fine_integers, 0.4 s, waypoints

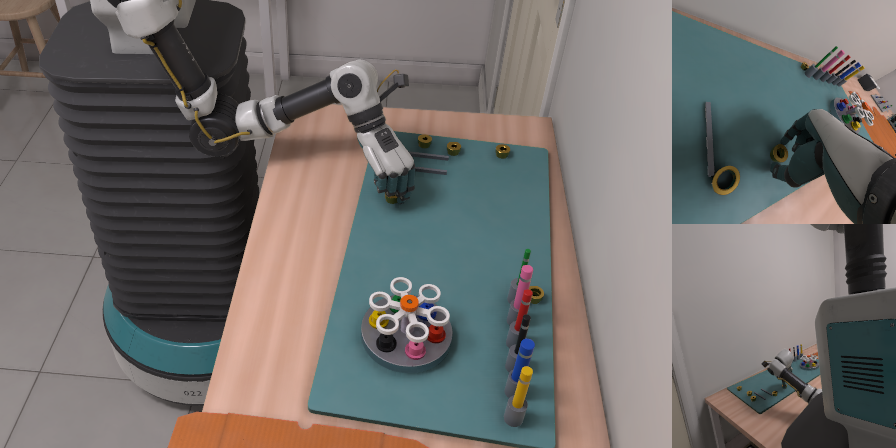R 480 -302 31, 0 0 -100, 64 -76 0, 18, tips 15 23 124, 15 69 125, 7 43 74, -10 40 66, -22 39 60. Base. Camera 395 -1373 970, -2 72 -69, 100 2 0
48025,-30188,3128,-29491,-10780,12,1825,1504,2307,12422,1497,6947,12534,657,4317,7435,-991,4005,6631,-2153,3916,5981,0,0,0

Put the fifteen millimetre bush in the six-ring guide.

48064,-30120,2958,-29493,-10773,12,1079,1507,2788,12423,1500,6315,12538,653,4319,7447,-994,4006,6662,-2138,3924,5979,5,24,-1
